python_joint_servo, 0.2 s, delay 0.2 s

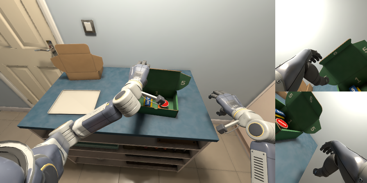R joints 69 28 -57 107 42 -54 -32, 561 -288 992, 55 -6 -83, 77 41 48, 68, tips 15 5 124, 21 89 125, 4 89 126, -12 89 122, -27 89 109. L joints 30 47 -70 117 -16 -74 51, 561 77 1114, 71 0 -70, -70 6 -71, 69, tips 15 -5 124, 21 -89 125, 4 -89 125, -13 -89 122, -27 -91 109. Torso joints 599. Base. Head 12 45. Camera 113 16 1463, 69 15 -71, 21 -98 0
right.servo_j([1.212, 0.485, -0.998, 1.869, 0.741, -0.934, -0.554])
right.gripper.move(0.068)
right.move_thumb(0.015, 0.005, 0.124)
right.move_index(0.021, 0.089, 0.125)
right.move_middle(0.004, 0.089, 0.126)
right.move_ring(-0.012, 0.089, 0.122)
right.move_little(-0.027, 0.089, 0.109)
left.servo_j([0.531, 0.822, -1.226, 2.046, -0.282, -1.300, 0.891])
left.gripper.move(0.069)
left.move_thumb(0.015, -0.005, 0.124)
left.move_index(0.021, -0.089, 0.125)
left.move_middle(0.004, -0.089, 0.125)
left.move_ring(-0.013, -0.089, 0.122)
left.move_little(-0.027, -0.091, 0.109)
torso.move(0.599)
base.move(0.000, 0.000, 0.000)
head.move(0.211, 0.784)

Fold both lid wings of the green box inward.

right.servo_j([1.073, 0.553, -0.973, 1.735, 0.706, -0.804, -0.496])
right.move_little(-0.028, 0.091, 0.109)
left.servo_j([0.990, 0.773, -1.368, 2.066, -0.023, -0.969, 0.682])
left.move_thumb(0.015, -0.004, 0.124)
left.move_middle(0.004, -0.088, 0.125)
